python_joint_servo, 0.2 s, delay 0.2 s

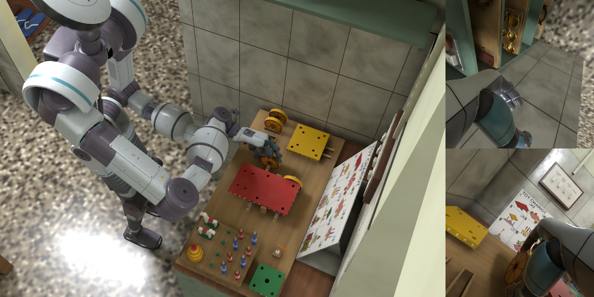R joints 73 18 -105 105 -8 -103 103, 644 61 915, 53 -21 -82, 82 -11 56, 48, tips 21 11 153, 22 104 155, 9 56 79. L joints -4 2 -17 106 133 99 156, 332 275 712, -44 83 -34, -71 -9 70, 56, tips 22 -19 153, 30 -96 155, 6 -96 154. Torso joints 559. Base. Camera 834 -949 2585, -19 50 -84, 95 31 -3
right.servo_j([1.281, 0.311, -1.834, 1.832, -0.133, -1.791, 1.794])
right.gripper.move(0.048)
right.move_thumb(0.021, 0.011, 0.153)
right.move_index(0.022, 0.104, 0.155)
right.move_middle(0.009, 0.056, 0.079)
left.servo_j([-0.074, 0.042, -0.292, 1.854, 2.313, 1.735, 2.730])
left.gripper.move(0.056)
left.move_thumb(0.022, -0.019, 0.153)
left.move_index(0.030, -0.096, 0.155)
left.move_middle(0.006, -0.096, 0.154)
torso.move(0.559)
base.move(0.000, 0.000, 0.000)

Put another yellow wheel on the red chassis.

right.servo_j([1.282, 0.323, -1.844, 1.834, -0.143, -1.788, 1.800])
right.gripper.move(0.033)
right.move_thumb(0.022, 0.028, 0.152)
right.move_index(0.022, 0.088, 0.154)
left.servo_j([-0.073, 0.042, -0.292, 1.856, 2.312, 1.735, 2.729])
left.move_thumb(0.022, -0.020, 0.153)
